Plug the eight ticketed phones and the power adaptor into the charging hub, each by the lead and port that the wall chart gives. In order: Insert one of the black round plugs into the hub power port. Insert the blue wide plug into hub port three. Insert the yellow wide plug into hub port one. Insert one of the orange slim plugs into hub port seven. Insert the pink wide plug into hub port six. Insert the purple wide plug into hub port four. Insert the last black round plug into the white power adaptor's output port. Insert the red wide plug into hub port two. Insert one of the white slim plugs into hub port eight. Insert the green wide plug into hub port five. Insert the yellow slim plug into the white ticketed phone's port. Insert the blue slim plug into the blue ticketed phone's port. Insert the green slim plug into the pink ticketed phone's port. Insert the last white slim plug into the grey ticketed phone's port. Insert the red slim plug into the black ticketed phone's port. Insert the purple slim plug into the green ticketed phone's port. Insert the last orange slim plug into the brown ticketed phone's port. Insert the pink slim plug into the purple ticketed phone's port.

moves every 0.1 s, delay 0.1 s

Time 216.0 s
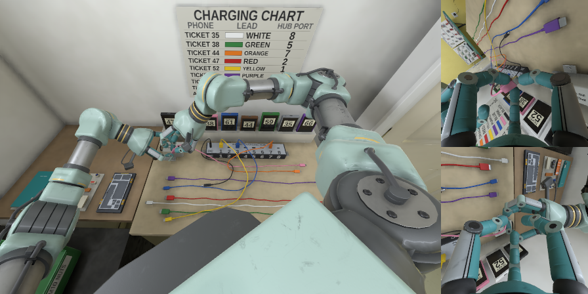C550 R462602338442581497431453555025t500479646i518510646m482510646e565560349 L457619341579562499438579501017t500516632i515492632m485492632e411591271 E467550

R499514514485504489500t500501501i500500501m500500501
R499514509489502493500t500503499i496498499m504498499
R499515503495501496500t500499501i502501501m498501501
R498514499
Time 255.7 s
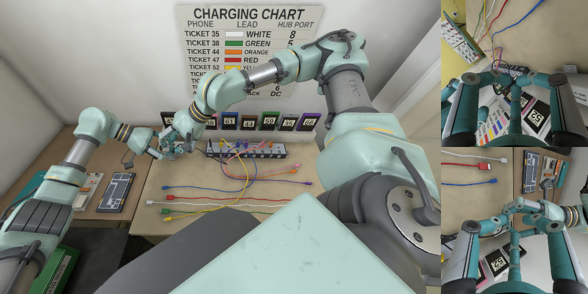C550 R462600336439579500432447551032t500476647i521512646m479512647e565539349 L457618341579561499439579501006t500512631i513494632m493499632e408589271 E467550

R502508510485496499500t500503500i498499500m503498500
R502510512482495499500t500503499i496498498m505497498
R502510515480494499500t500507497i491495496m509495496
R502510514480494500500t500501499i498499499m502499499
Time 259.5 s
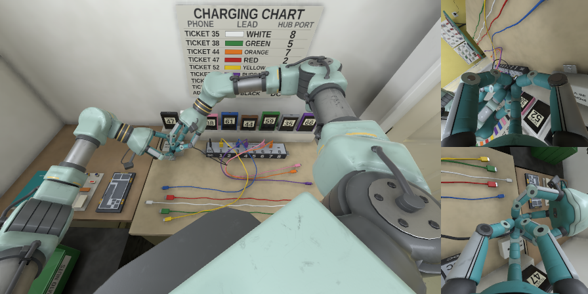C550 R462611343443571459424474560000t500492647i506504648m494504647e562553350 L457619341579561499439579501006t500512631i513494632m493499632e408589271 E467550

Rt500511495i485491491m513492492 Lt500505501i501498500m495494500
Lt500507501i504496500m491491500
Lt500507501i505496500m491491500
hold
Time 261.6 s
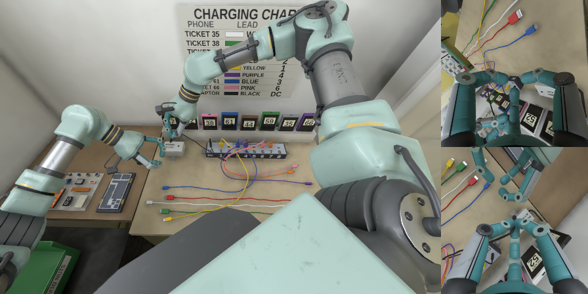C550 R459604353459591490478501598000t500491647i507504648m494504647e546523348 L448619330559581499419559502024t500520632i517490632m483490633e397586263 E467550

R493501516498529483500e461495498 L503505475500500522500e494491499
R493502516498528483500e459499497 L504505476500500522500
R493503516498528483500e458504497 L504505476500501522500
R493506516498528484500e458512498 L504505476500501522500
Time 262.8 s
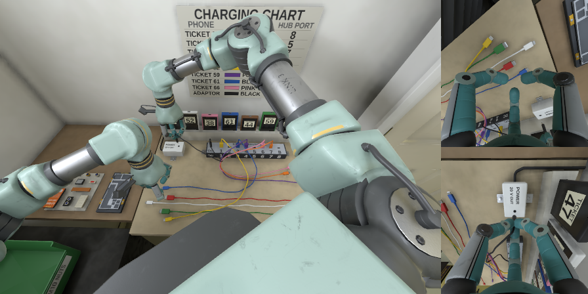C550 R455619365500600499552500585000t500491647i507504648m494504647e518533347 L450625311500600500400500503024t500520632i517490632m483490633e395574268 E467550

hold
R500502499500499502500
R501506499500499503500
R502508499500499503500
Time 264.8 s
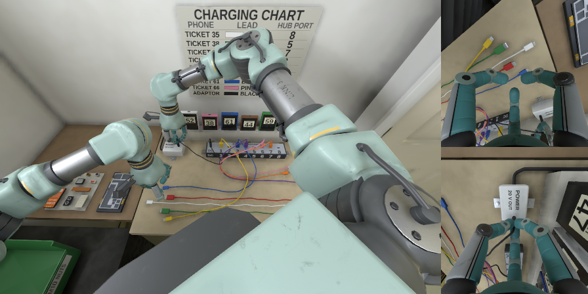C550 R455627366496600499551503586000t500492647i506504648m494504647e519539349 L449625311500600500400500503024t500520632i517490632m483490633e395574268 E467550

R501502498t500512493i483490488m515490489 L501502499i501500500m499500500
R501500498t500503496i494497494m504496495 L501505500
Rt500492499i507504498m492503499 L502509500
R501499498t500488500i511507499m488506500 L502512499
R501492498t500488501i512508501m487507501 L502513498
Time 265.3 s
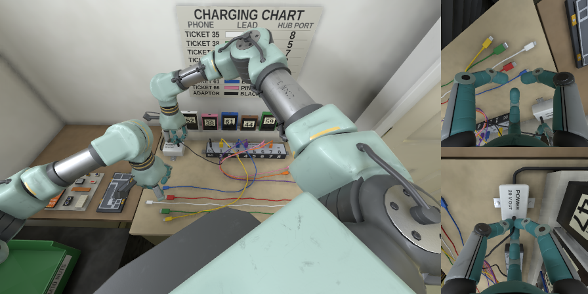C550 R455628365496600499551503586005t500488646i509505645m491505645e520539349 L450628312500600500400500503025t500520632i518490632m482490633e396576267 E467550

R501481497501499500500t500493501i508505501m492505501 L502513498
R501463493502495501500t500498500m497502500 L502513498
R502449487504489503500t500501500i501500500 L502513498
R506447482507482506500t500501500i500499500 L502513499
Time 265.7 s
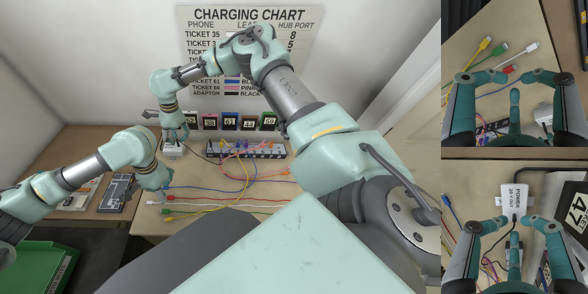C550 R455620364495600500549502587026t500479647i518511646m482511646e523532348 L451633311500600500400500503025t500520632i518490632m482490633e397580266 E467550

R512456478509475508500 L503514499
R519471477511471509500i499500500 L503514499501499501500e507517497
R522481478511469510500 L502514499
R523487479511469510500 L502512500
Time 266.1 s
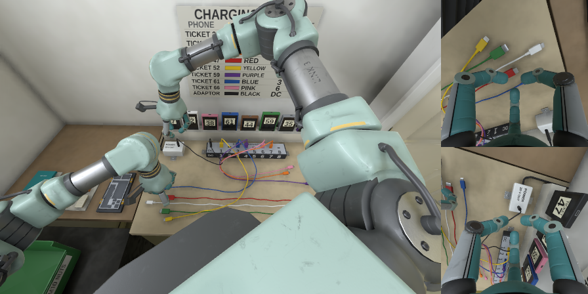C550 R459606358484598509521494598025t500479647i518510646m482510646e538525349 L451638312500600500400500502025t500520632i518490632m482490633e399585266 E467550

R523489479511469510500 L501511500500500500500
R523490479511469509500 L501513499
R523492478511469509500 L500515499
R523493479511470509500 L500514498
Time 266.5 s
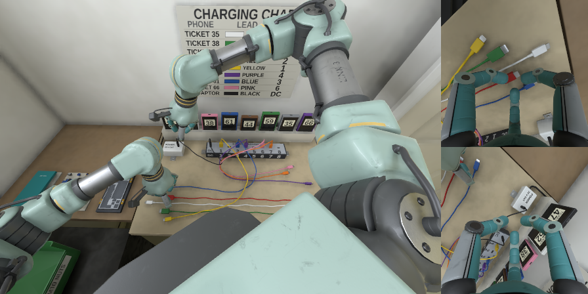C550 R467602351468594513485481597025t500479647i518510646m482511646e555528349 L451643312500600500400500502025t500520632i518490632m482490633e400589264 E467550

R524496478511470510500 L500510498
R524497479511469510500 L500505498
R524499479511469510500e547520488
R523499479511469510500 L499500499
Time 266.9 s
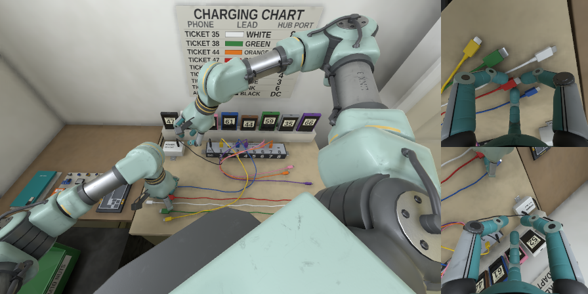C550 R475601344453587511454465582025t500479647i518510646m482511646e573535346 L452646312500600500400500502025t500520632i518490632m482490633e401591264 E467550

R523500479511470510500 Li501499501
R519500482510474508500 Li501499502
R515499487508480506500 Li501499502
R508499492504488503500
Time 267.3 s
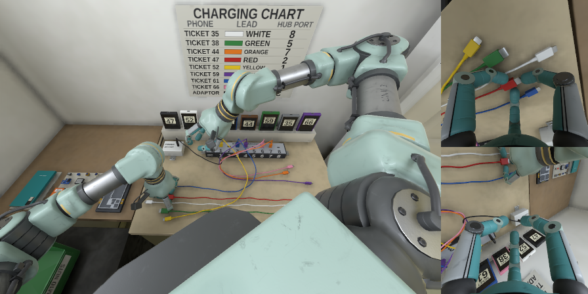C550 R482601338441580503435450557025t500479647i518510646m482511646e586541341 L451646312500600500400500502025t500520632i518490632m482490633e400591264 E467550

hold
hold
R499499498500500500500 Li501498502
hold
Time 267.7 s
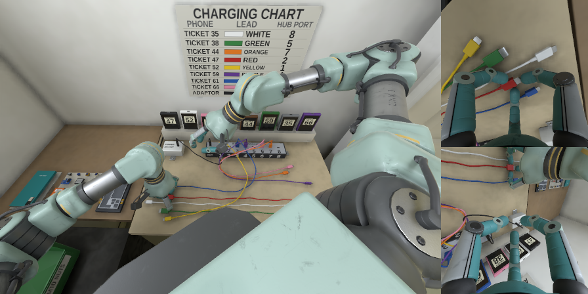C550 R483601337439579501432447551025t500479647i518510646m482511646e588541340 L451646312500600500400500502025t500520632i518490632m482490633e400591264 E467550

hold
L500501498
L500502499
Li501499502
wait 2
L499501498t500495500i496502501m505502500
L499500498
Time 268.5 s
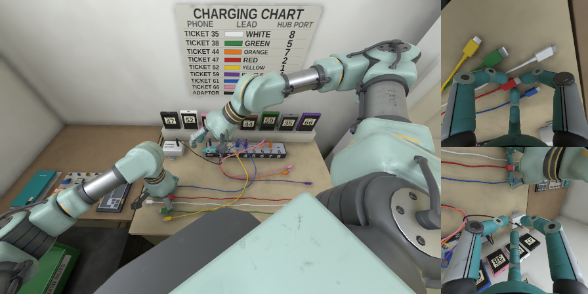C550 R483601337439579501432447551025t500479647i518510646m482511646e588541340 L451646312500600500400500502025t500520632i518490632m482490633e400591264 E467550

hold
L499499499t500496500i501499500m505503500
Lt500501500i499500500m501500500
Lt500499499i496502498m503502498
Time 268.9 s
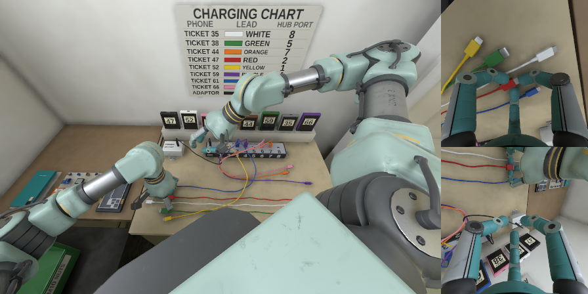C550 R483601337439579501432447551025t500479647i518510646m482511646e588541340 L451646312500600500400500502017t500515632i517491633m487492633e400591264 E467550

Lt500498498i493504497m505503496
hold
L499499499
hold
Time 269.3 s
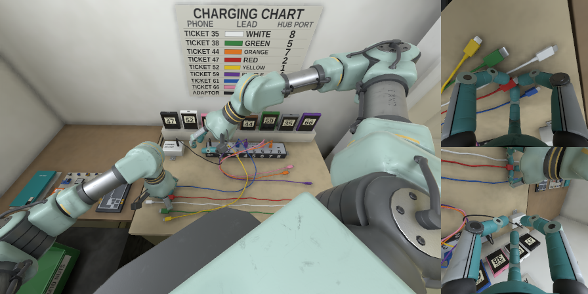C550 R483601336439579501432447551025t500479647i518510646m482511646e588541340 L451646312500600500400500502016t500515632i516492632m487493633e400591264 E467550

L499499499
hold
Lt500498499i495502498m505502497
Li494502498
R498499498t500496500i503502500m497502500 L499497498
R494498498 L499494498
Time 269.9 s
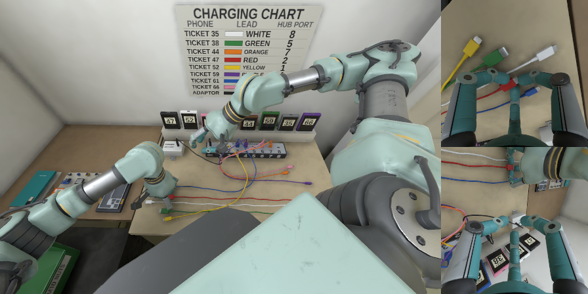C550 R483601336439579501432447551026t500479647i518511646m481511646e588541340 L451646312500600500400500502016t500515632i516492633m487493633e400591264 E467550

R489498499 L500488500500500499500i495502498
R485498499 L501481503500500497500m504501498
R483498498i501500500 L501475509500500491500
R483498498 L502473517500500484500
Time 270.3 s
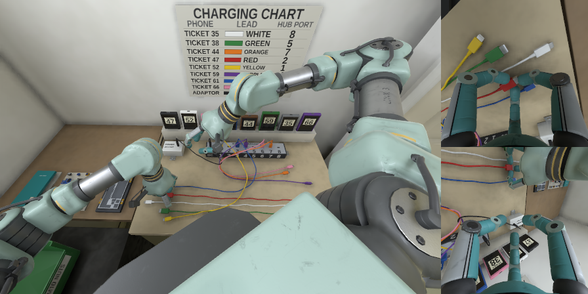C550 R479601337439579501432447551032t500476647i521512646m479512646e583540342 L452640313503600500400503502016t500515632i516492633m487493633e399587265 E467550

R483497498 L502474523500500478500
R482498498 L502475526500500475500
R482498499 L502477527500500473500
R482498499501500501500 L503478527500500473500
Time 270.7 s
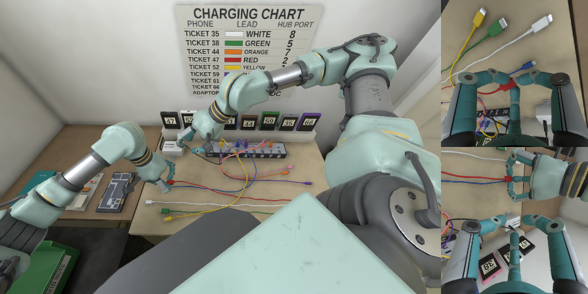C550 R473600337439579501432447551033t500476647i521512647m479512646e577540345 L453632322531595499405531502016t500515632i516492633m486493633e398588264 E467550

R482497499 L503479527500500473500
R483497498 L504479527500499474500
R482497498 L503480526500499474500
R482498498 L503479526500499474500
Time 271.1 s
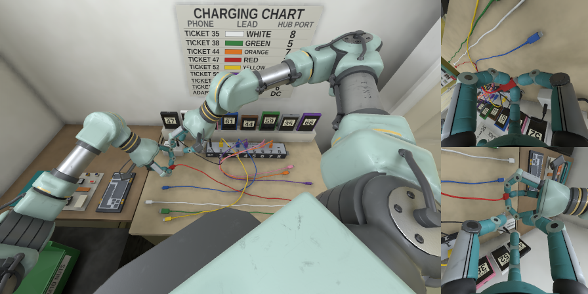C550 R467600337438579501432446551033t500476647i521512647m479512646e571539347 L455625332559580499420559501016t500515632i516492633m486493633e402589266 E467550

R484498498 L503481524500500476500
R487498499 L503484520500500481500
R491498499 L502489513500500487500
hold
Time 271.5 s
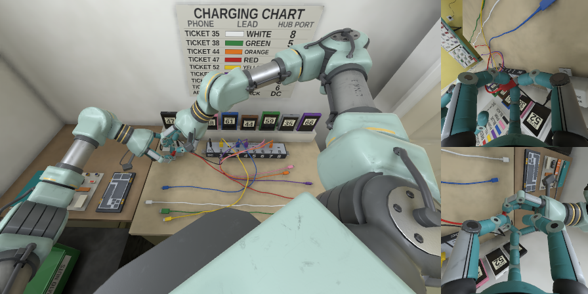C550 R462599337438579501432446551033t500476647i521512647m479512646e566539349 L457619340577563498437577501016t500515632i516492633m486493633e407588270 E467550

hold
hold
hold
hold
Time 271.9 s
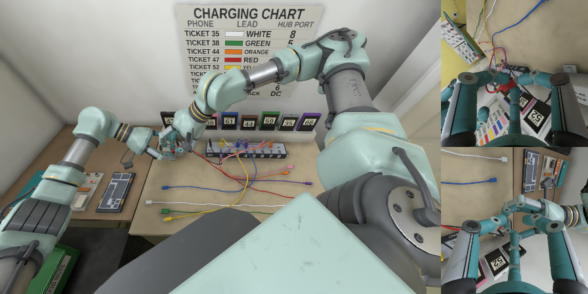C550 R462599337438579501432446551033t500476647i521512647m479512646e565538349 L457618341579562499438579501016t500515632i516492633m486493633e408588271 E467550

R501504502499500497500t500501500i499499500m501499500
R502510505499500494500t500505498i494497498m505497498
R502514507499500492500t500503500i497499500m502499500
R502515506500500492500t500503499i497498499m503498499
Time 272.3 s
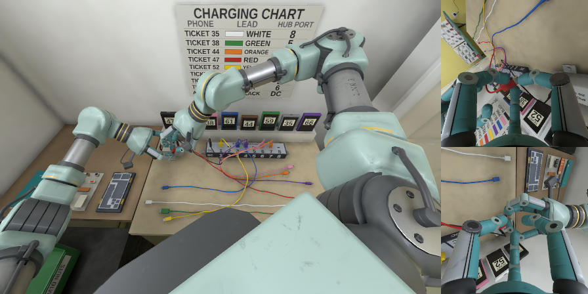C550 R462603338443582500430451551026t500479646i518510646m482511645e564538349 L457618341579562499438579501016t500515632i516492633m486493633e408588271 E467550

R500515505500500494500t500506498i492495497m508495497
R499516503t500501500i499499500m501500500
R497514501t500504499i495497498m505497498
R495511499t500498501i501501501m498501501
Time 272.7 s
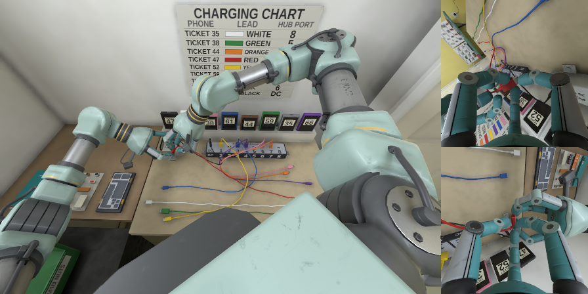C550 R463609340447585500427455551018t500482645i514508645m485509645e561540350 L457618341579562499438579501016t500515632i516492633m486493633e408588271 E467550

Rt500498501i504502502m497502502
hold
Rt500498501
hold
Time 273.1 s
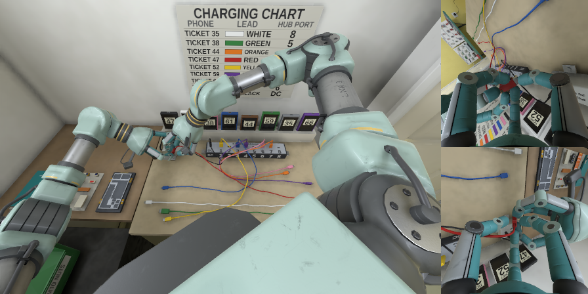C550 R461610340447585500427455551024t500480646i517510647m483510646e560541350 L457618341579562499438579501016t500515632i516492633m486493633e408588271 E467550

hold
Rt500504500i496498500m504498500
hold
Rt500505500i495498500m504497500
Rt500505500i495497500m504497500
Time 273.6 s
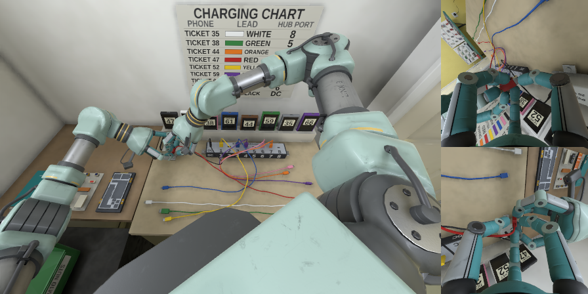C550 R461610340447585500427454551017t500484646i514508647m486509646e560541350 L457618341579562499438579501016t500515632i516492633m486493633e408588271 E467550

Rt500504500i496497500m504497500
Rt500505500i495497500m504498500
Rt500505500i495497500m504498500
Rt500505500i495497500m504498500
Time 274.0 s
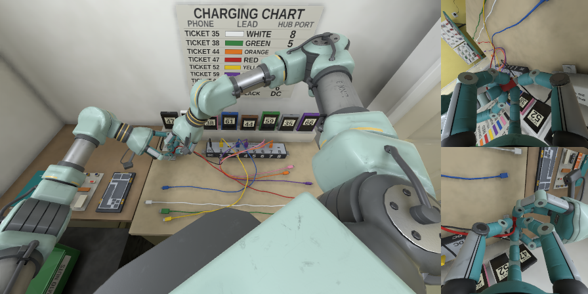C550 R461610340447585500427454551006t500489646i509505647m490506647e560541350 L457618341579562499438579501016t500515632i516492633m486493633e408588271 E467550

Rt500505500i495497500m502499500
Rt500503499i495497498m504497498
Rt500508496i489494493m510494494
Rt500509495i488493492m511493494
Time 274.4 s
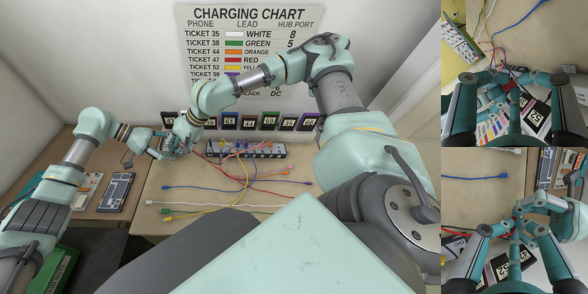C550 R461610340447585500427454551002t500491647i507504648m492505647e560541350 L457618341579562499438579501016t500515632i516492633m486494633e408588271 E467550

Rt500510495i487492492m512493493
Rt500510495i486492492m513493493
Rt500511495i485491491m514492492
hold
